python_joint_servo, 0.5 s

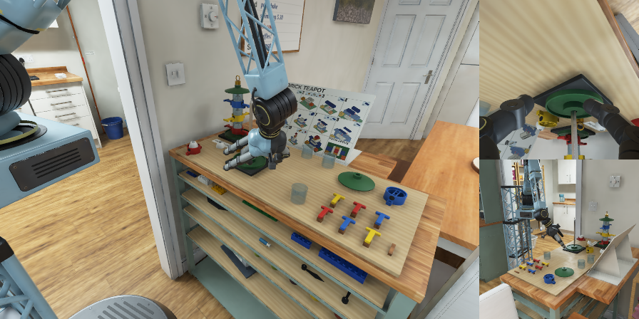R joints 51 43 1 116 70 34 127, 563 -376 86, 49 25 -84, -47 88 -1, 67, tips 0 -46 176, 30 125 157, 0 44 178, -30 124 157. Torso joints 635. Camera -103 -609 471, 79 38 -48, 44 -90 1
arm.servo_j([0.898, 0.746, 0.022, 2.027, 1.216, 0.591, 2.220])
arm.gripper.move(0.067)
arm.move_thumb(0.000, -0.046, 0.176)
arm.move_index(0.030, 0.125, 0.157)
arm.move_middle(0.000, 0.044, 0.178)
arm.move_ring(-0.030, 0.124, 0.157)
torso.move(0.635)

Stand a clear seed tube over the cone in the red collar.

arm.servo_j([0.943, 0.726, -0.096, 1.974, 1.143, 0.610, 2.404])
arm.gripper.move(0.066)
arm.move_ring(-0.030, 0.124, 0.158)
